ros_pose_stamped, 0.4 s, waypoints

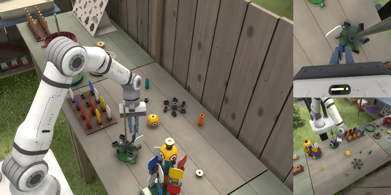R 509 68 964, -15 -31 -94, -91 42 0, 15. Base. Camera 98 -665 1939, 40 61 -68, 84 -54 1
pose: {position: {x: 0.5094, y: 0.0678, z: 0.9642}, orientation: {x: 0.530, y: -0.830, z: 0.092, w: 0.146}}
gripper: {position: 0.0153}
base: {forward: 0.0000, left: 0.0000, turn_left: 0.000}

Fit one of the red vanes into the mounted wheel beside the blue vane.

pose: {position: {x: 0.5123, y: 0.0939, z: 1.0146}, orientation: {x: 0.537, y: -0.825, z: 0.093, w: 0.145}}
